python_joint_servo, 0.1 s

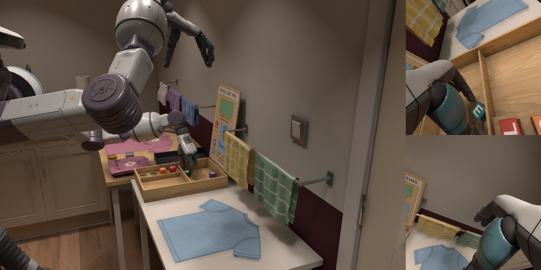R joints 120 20 -53 94 61 -114 58, 726 5 1416, 0 0 -100, 100 0 0, 119, tips 21 -14 152, 30 130 154, 6 130 155. L joints 55 43 -18 86 70 -83 -48, 743 392 856, -2 11 -99, -50 86 11, 25, tips 21 -27 153, 22 -89 155, 9 -54 93. Torso joints 478. Base. Camera 626 -1180 1543, 12 94 -31, 99 -13 -1
right.servo_j([2.098, 0.349, -0.931, 1.635, 1.057, -1.991, 1.013])
right.gripper.move(0.119)
right.move_thumb(0.021, -0.014, 0.152)
right.move_index(0.030, 0.130, 0.154)
right.move_middle(0.006, 0.130, 0.155)
left.servo_j([0.957, 0.752, -0.322, 1.494, 1.215, -1.445, -0.842])
left.gripper.move(0.025)
left.move_thumb(0.021, -0.027, 0.153)
left.move_index(0.022, -0.089, 0.155)
left.move_middle(0.009, -0.054, 0.093)
torso.move(0.478)
base.move(0.000, 0.000, 0.000)

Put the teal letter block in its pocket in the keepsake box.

left.servo_j([0.952, 0.750, -0.323, 1.490, 1.213, -1.438, -0.847])
left.move_index(0.022, -0.090, 0.155)
left.move_middle(0.009, -0.054, 0.092)
